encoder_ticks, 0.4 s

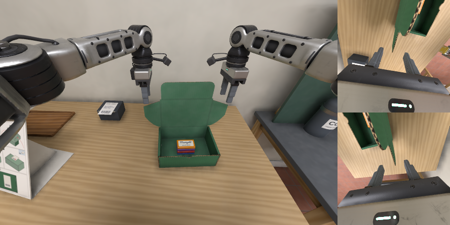R joints 100 32 -97 57 99 -96 -64, 570 -257 251, -4 0 -100, 100 -1 -4, 56. L joints 99 5 -95 44 101 -96 -52, 573 66 252, -4 0 -100, -100 1 4, 56. Torso joints 419. Base. Camera 126 -4 524, 78 -3 -62, -4 -100 0
3189,2407,948,2697,3173,956,1319,56,3176,2107,967,2547,3194,959,1461,56,419,0,0,2048

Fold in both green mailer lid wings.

3136,2420,942,2722,3159,1011,1324,48,3133,2126,939,2593,3185,1019,1484,48,419,0,0,2048
